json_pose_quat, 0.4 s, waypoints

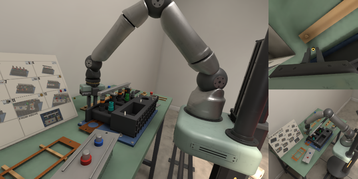R 549 154 27, 0 1 -100, -51 -86 -1, 18. Base. Camera 135 655 311, 35 -90 -26, -91 -39 12
{"arm": {"position": [0.549, 0.154, 0.027], "rotation": [0.004, -0.965, 0.262, 0.001], "gripper": 0.018}, "base": [0.000, 0.000, 0.000]}

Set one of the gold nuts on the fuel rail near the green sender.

{"arm": {"position": [0.549, 0.155, 0.014], "rotation": [0.000, -0.965, 0.262, 0.001]}}
